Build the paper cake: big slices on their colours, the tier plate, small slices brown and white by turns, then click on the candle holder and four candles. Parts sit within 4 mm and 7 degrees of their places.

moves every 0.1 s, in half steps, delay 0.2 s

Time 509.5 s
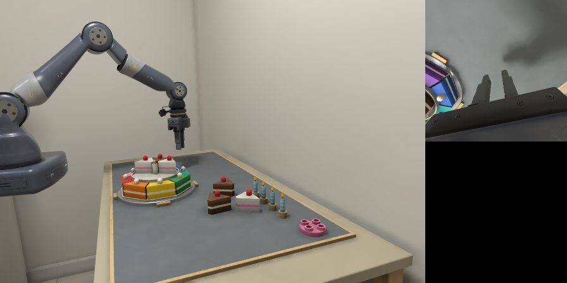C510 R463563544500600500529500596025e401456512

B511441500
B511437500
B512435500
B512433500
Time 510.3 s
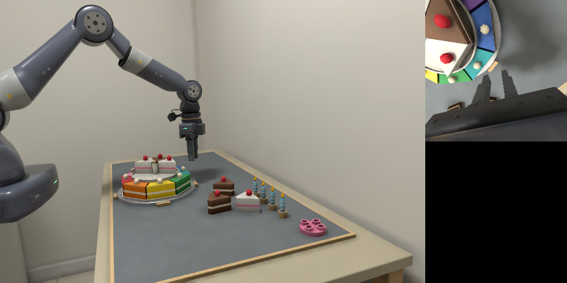C510 R480563494500600500529500596025e418456461

B511439500
B510444500
B509450500
B509455501
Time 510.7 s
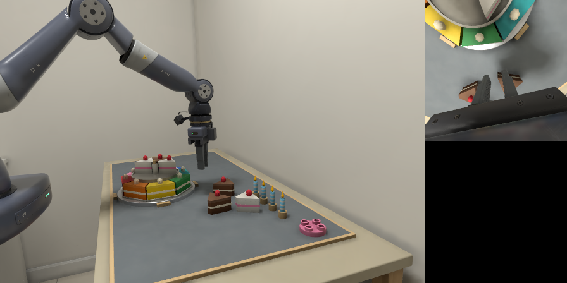C510 R489563466500600500529500596025e427457434

B507463501
B505472500
B504479500
B502488500
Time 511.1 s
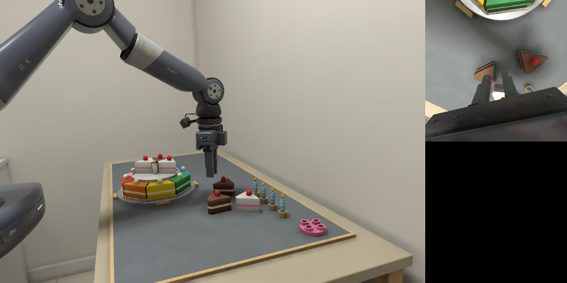C510 R495563447500600500528500596025e433456415

hold
hold
hold
hold
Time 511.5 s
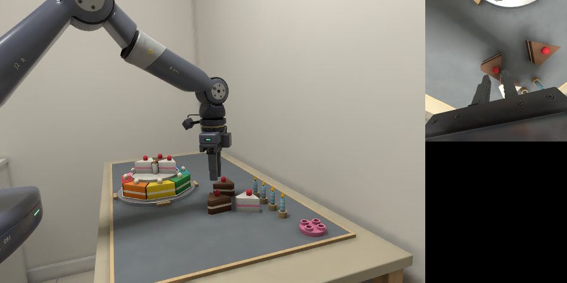C510 R497563442500600500528500596025e435456410

hold
hold
R500508497
R500518494
R502524493
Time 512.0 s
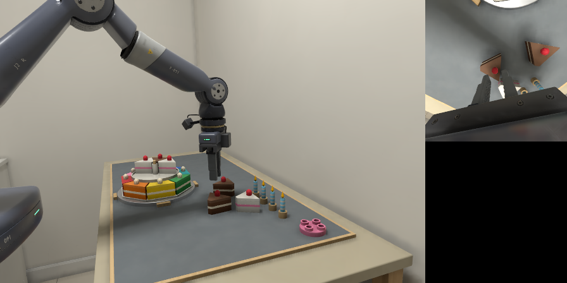C510 R497563442500600500528500596025e435457410

R502524493
R502524493
R500522494
R499522496
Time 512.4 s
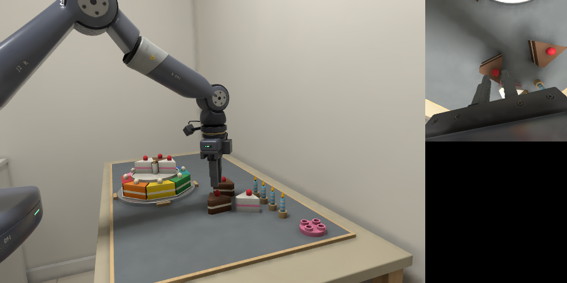C510 R497568441500600500528500596025e437459410

R499520496
R500514497
R499510499
hold
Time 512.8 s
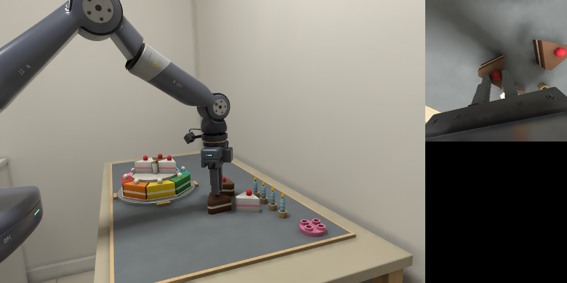C510 R498574440500600500528500596025e438462411

hold
hold
hold
R499498499500500500495
hold
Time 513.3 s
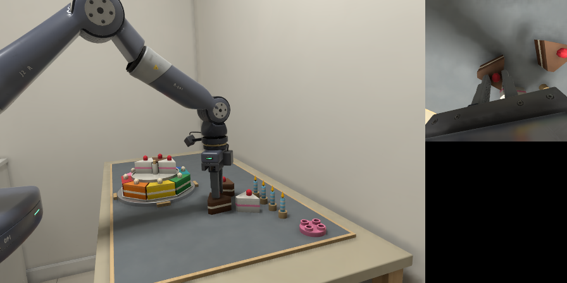C510 R498575441500600500528500596025e439463411

R499498499500500500495
hold
R499498499500500500495
hold
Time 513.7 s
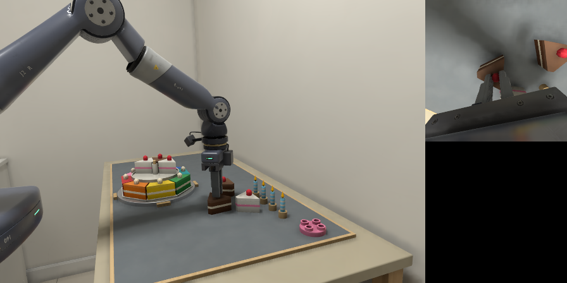C510 R498575441500600500528500596015e439463411

R497496497500500500496
R497482497500502500505
R496466501501506499500
R478454515501524499500
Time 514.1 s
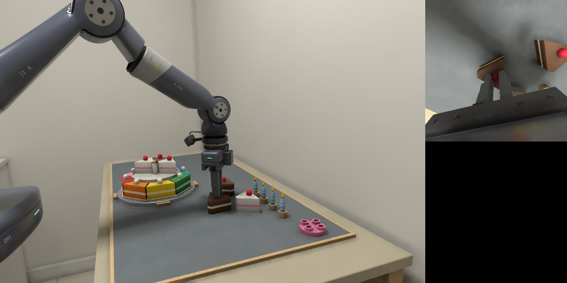C510 R498574441500600500529500596014e438462411

R458450531500548500500
R442446546500570500500
R431446556500584500500
R427450560501592501500
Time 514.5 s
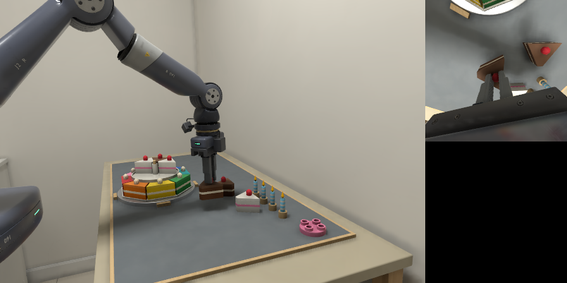C510 R492565446501600500552500585014e434456411

R424454559501594501500
R424462559500592500500
R426472558500592500500
R430488554501588501500
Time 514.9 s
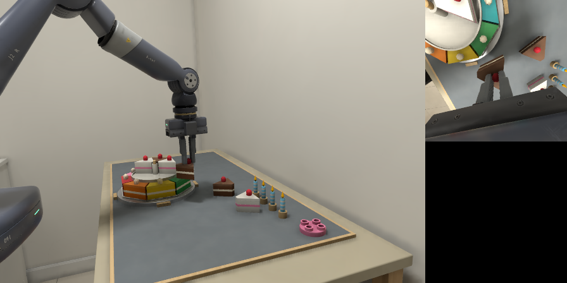C510 R476555459501600500594499533014e422448415

R440500547501576501500
R456510535500556500500
R474512519500534500500
R488508505
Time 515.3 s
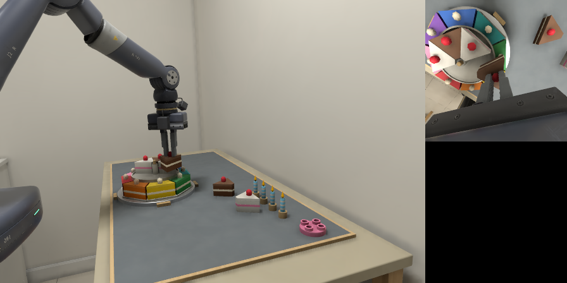C510 R462553471500600500596500473014e414445420

R496502501501504501500
hold
hold
R493504504
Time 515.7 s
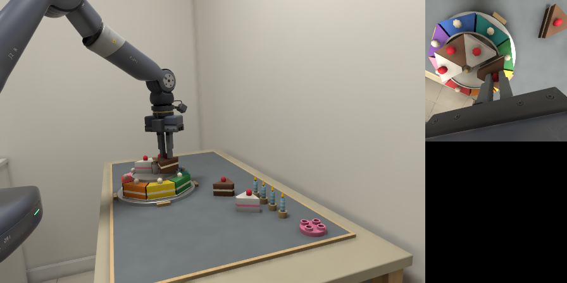C510 R460555473500600500593500463014e413446422

R484510509
R484512509
R491512505
R497512500
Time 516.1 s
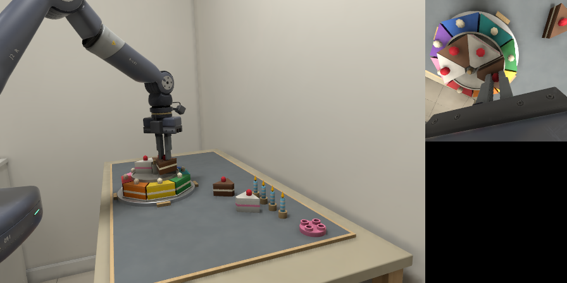C510 R457557475500600500593500463014e413447424

R499510499
R499508499
R499506499
hold
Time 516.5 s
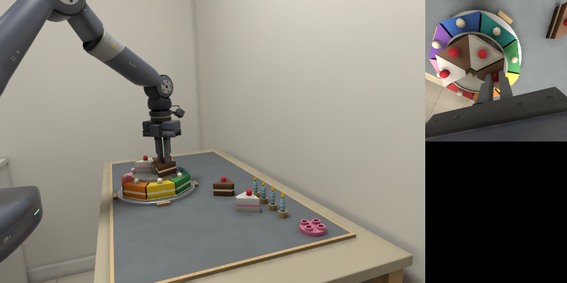C510 R457559475500600500593500463014e413448425

R500500497
hold
hold
R499498499499500499511
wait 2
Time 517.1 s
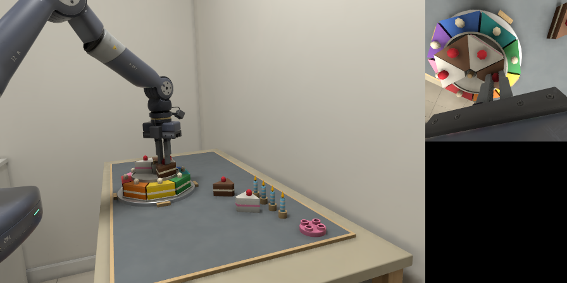C510 R457560475500600501593500463014e413448425

hold
R499494499
R500476497
R503454494501496499500
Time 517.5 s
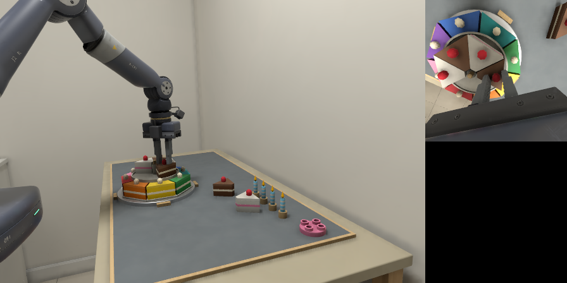C510 R457560475500600500593500463025e413448425

R523444484501476499500
R546446471500454500500
R571464456499432501500
R588482448500416500500
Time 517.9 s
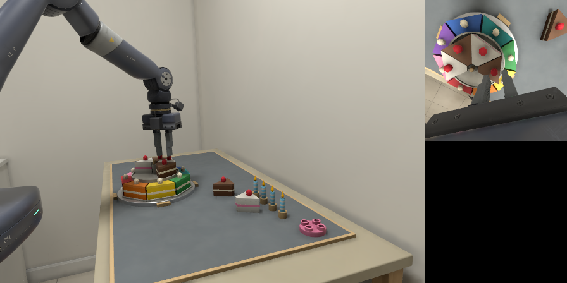C510 R459552474501600500596499470025e412445422

R595498444500408500500
R594508443500406500500
R594518443500406500500
R594524443500406500500
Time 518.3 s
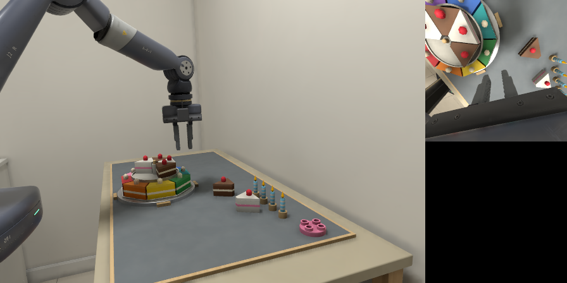C510 R477547464500600500596500528025e420447417

R597530443500406500500
R593538444499408499500
R591548445500408497500
R585558448501414499500
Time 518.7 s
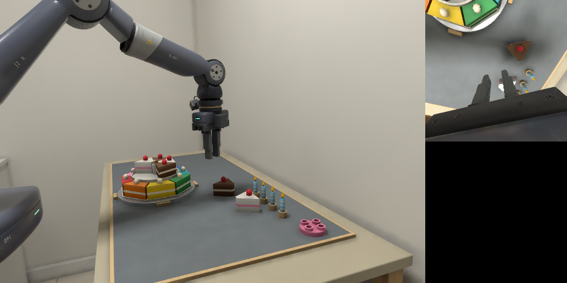C510 R501554450500600500547500588025e436460412

R567568457500432500500
R545572472499454499500
R520558487500476497500
R504540496
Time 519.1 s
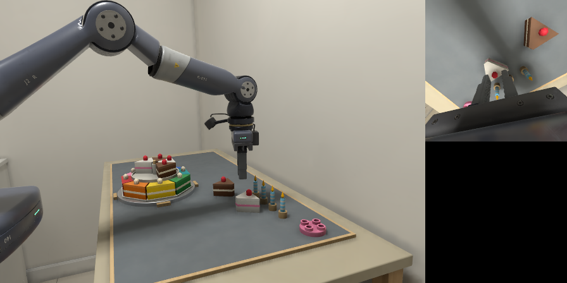C510 R517565440499600500497500600025e446472409

R499518499
R497506500
hold
hold
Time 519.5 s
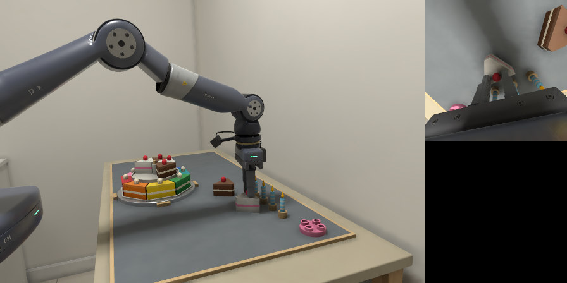C510 R519575439500600500486500599025e449479409

hold
hold
R499498499500500500495
hold
R499498499500500500495
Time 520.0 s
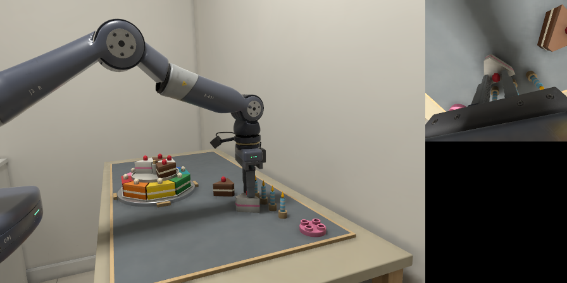C510 R519575439501600500486500599022e449479409

R499498499500500500495
R497498497500500500495
R497498497500500500495
hold
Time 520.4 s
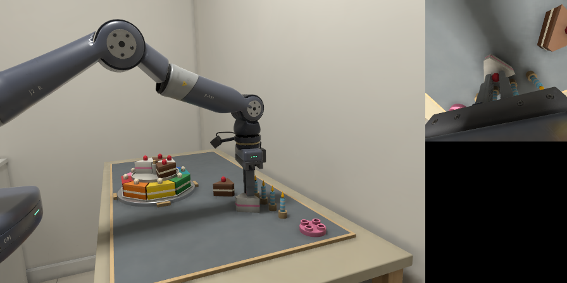C510 R519575439500600500486500599014e449479410

R500498497500500500496
R499492499500500500505
R499478499
R484464504501510499500
R463456513500530500500
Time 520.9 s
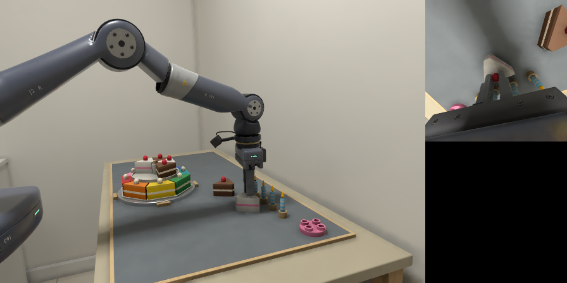C510 R519573439500600500486500599014e448478409

R437448523500550500500
R414444531500566500500
R398440534501578501500
R390438540501588501500
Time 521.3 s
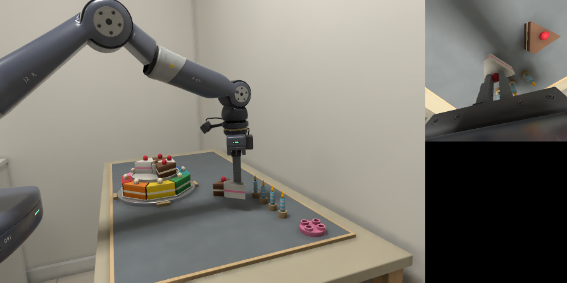C510 R507563444501600500520500598014e440463411

R385440541500592500500
R385444541500592500500
R385446541501592501500
R382450541501594501500
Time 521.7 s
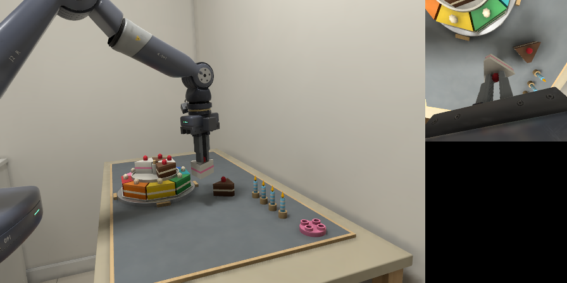C510 R486552452501600500571499570014e427450412

R387458540501592501500
R391470538501588501500
R403488533500578503500
R420512528500564503500
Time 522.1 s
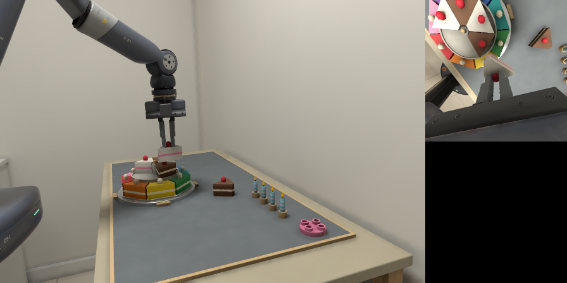C510 R461542462501600500600499508014e410438412

R444534519500548500500
R468550510500528500500
R486550502501512501500
R494542500
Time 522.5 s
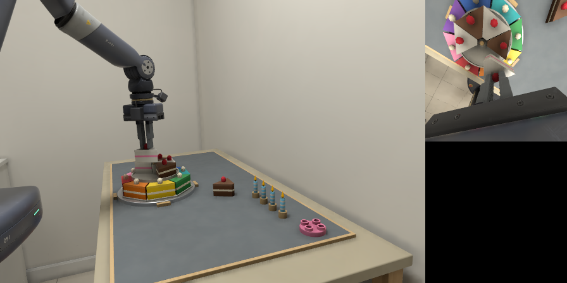C510 R445546467501600500594499466014e402436415

R499526499
R500512497
hold
hold
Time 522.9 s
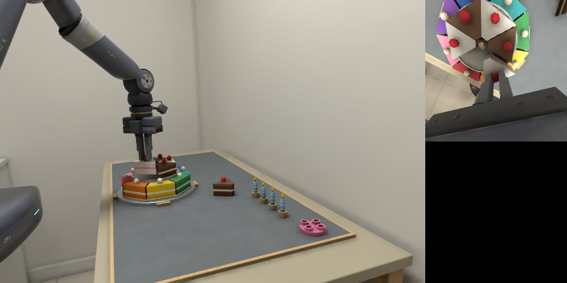C510 R444555468500600500593500463014e405439419

hold
R501504510
R505510520
R502514517
R501512507
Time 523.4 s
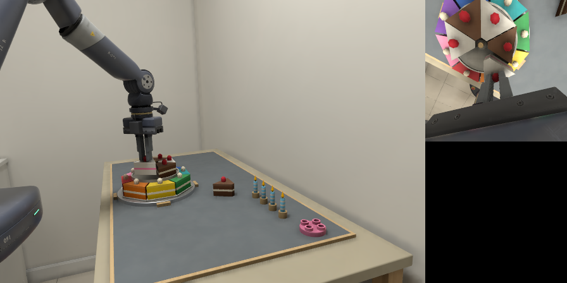C510 R445555469500600500593500463014e405440419

R501510501
R499510499
R499510499
R500508497
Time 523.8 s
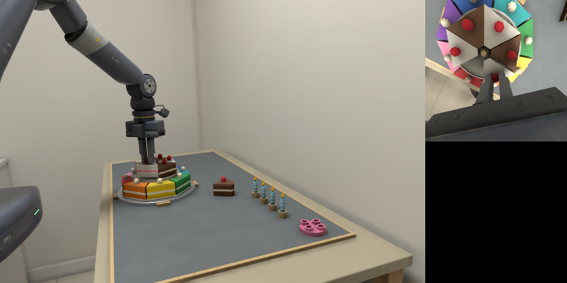C510 R445558472500600500593500463014e407442422

R500502497
hold
hold
R499500499500502500511
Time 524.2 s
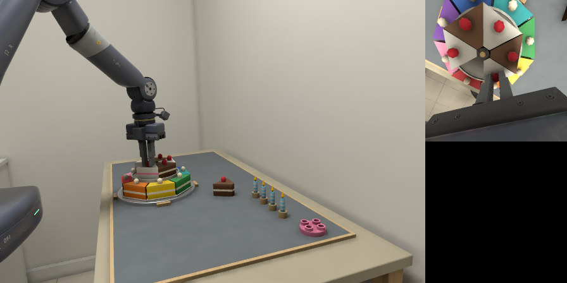C510 R445560471500600500593500463014e407443423

hold
hold
hold
R500494497
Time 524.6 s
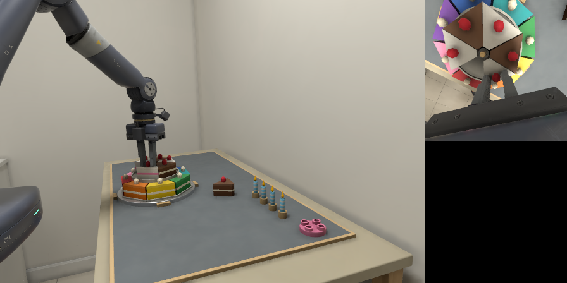C510 R445560472500600500593500463025e407443423

R500476497
R503458497
R519458496
R541468497
R571484500
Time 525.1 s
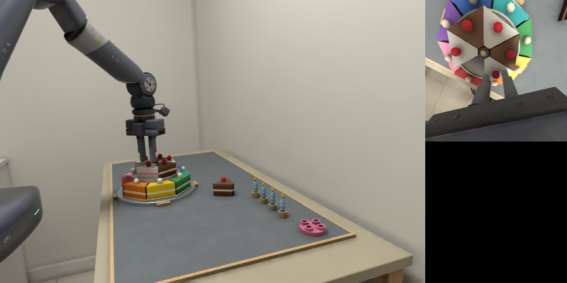C510 R446554471500600500593500463025e406440420

R595502499
R615516497500502500500
R623524497
R626532498501502499500
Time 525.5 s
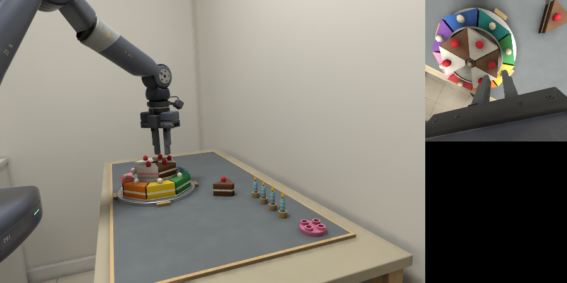C510 R460552471500600500593500462025e413444421

R626540498
R612544497
R593548498500502497500
R564550498
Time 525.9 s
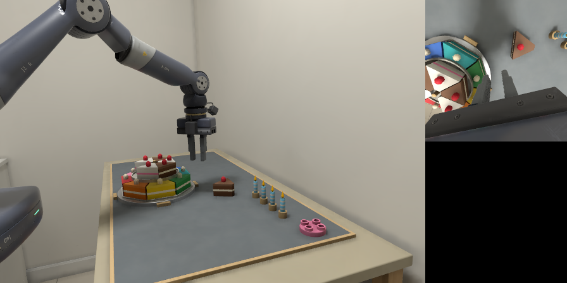C510 R488559471499600501592501461025e429461423

R535550500
R516546499
R503536497
R499518499
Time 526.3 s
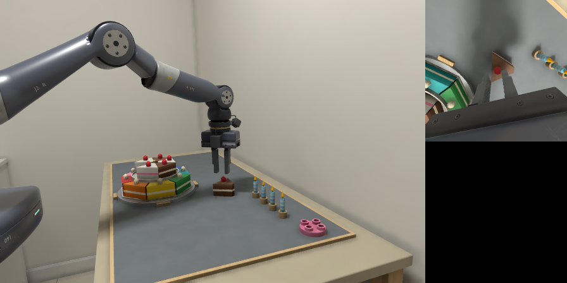C510 R503570470500600500592500460025e439477425

R497504500
hold
hold
hold
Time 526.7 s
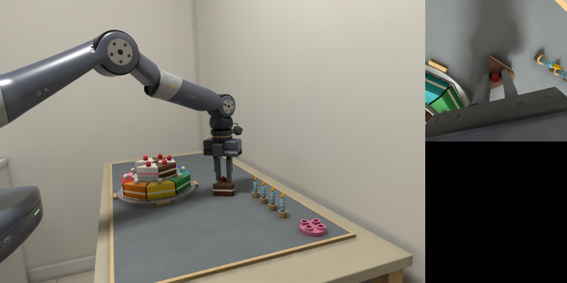C510 R503575470500600500592500460025e440480426

hold
R499496499500500500495
hold
R499498499500500500495
hold
R499498496500500500495
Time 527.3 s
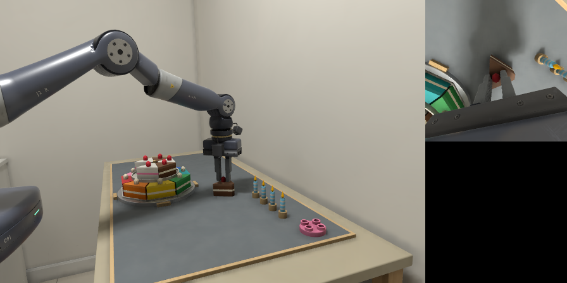C510 R503575471500600500592500460020e440480426

hold
R499498499500500500496
R499498499500500500505
R499488499
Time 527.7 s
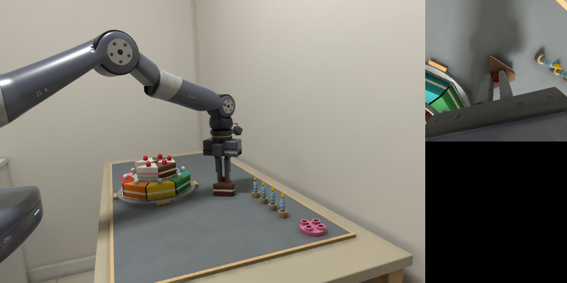C510 R503575470500600500592500460014e440480426

R497468497
R483444499501492499500
R456428503501482499500
R429420506500470500500
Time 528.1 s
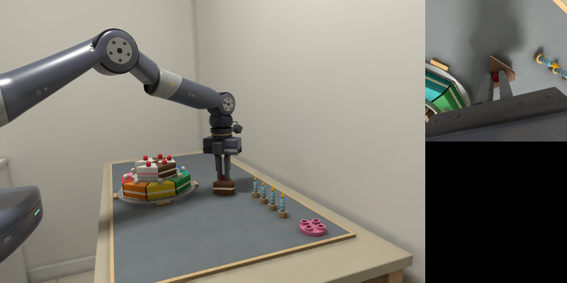C510 R503572470500600500592500460014e440479426

R409418508499462501500
R396420509499456501500
R384424510500450500500
R378436510501446501500
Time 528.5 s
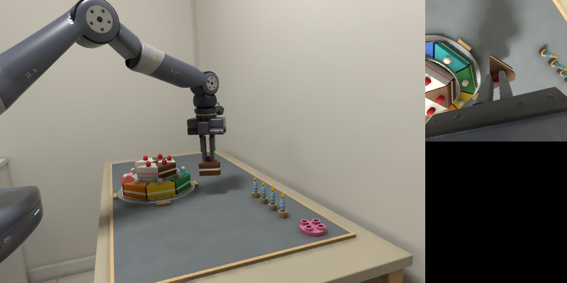C510 R487554473501600500599499484014e425456423

R372448512500444503500
R368464514499444501500
R365480513499442501500
R378498510500446500500
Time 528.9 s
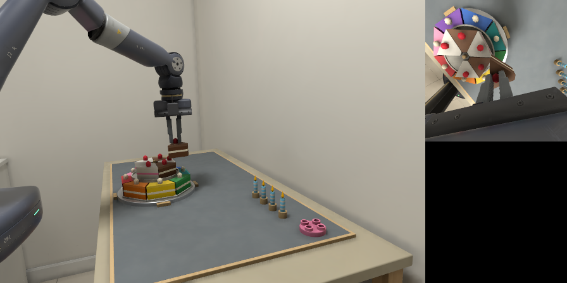C510 R464542475501600501598499520014e412444420

R401518508500456500500
R432538506500470503500
R462554503500484503500
R483558499501492501500
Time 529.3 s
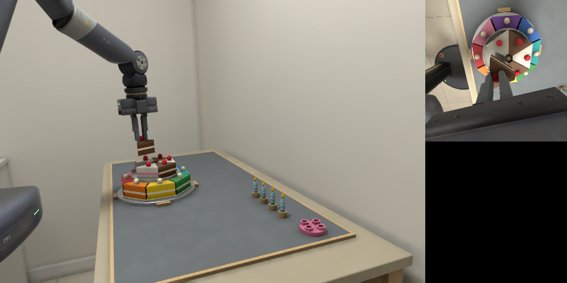C510 R438541478501600500583499556014e398436418

R494548500
R499530499
hold
R500500497
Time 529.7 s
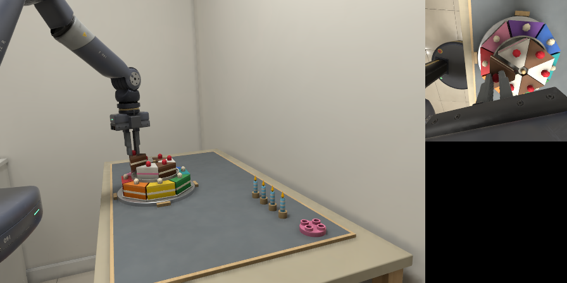C510 R432553479500600500578500562014e399439423

hold
hold
R510506502
R518512505500500497500
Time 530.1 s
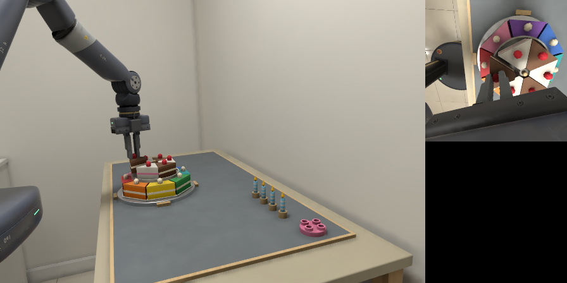C510 R432555479500600501578500562014e399440424

R517514503
R508510500
R503510500
R500510500
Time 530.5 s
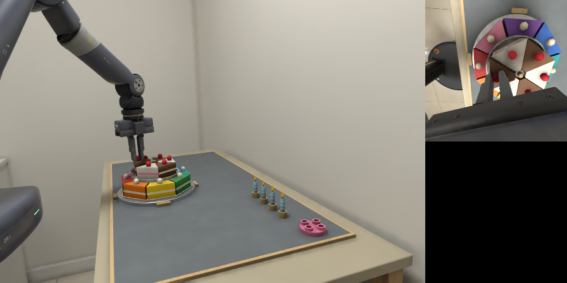C510 R436557480501600501578499562014e401442425

R499510499
R499506499
R500502497
R500500497
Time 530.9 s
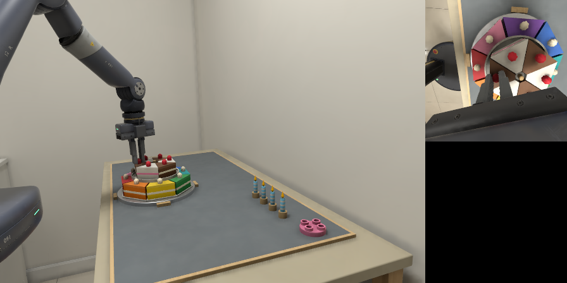C510 R436560480501600501578499562014e402443427

hold
hold
R499500499500500500511
hold
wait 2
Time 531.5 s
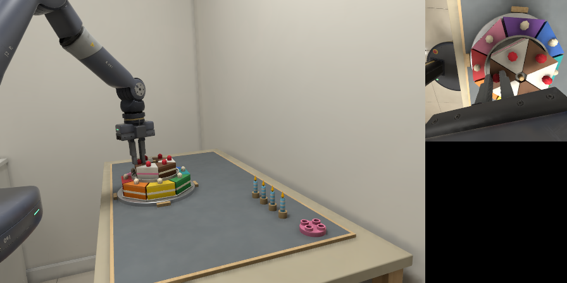C510 R436560480501600500578499562021e402443427

R500486497
R500464497
R513450488500494500540
R538452473499484499540
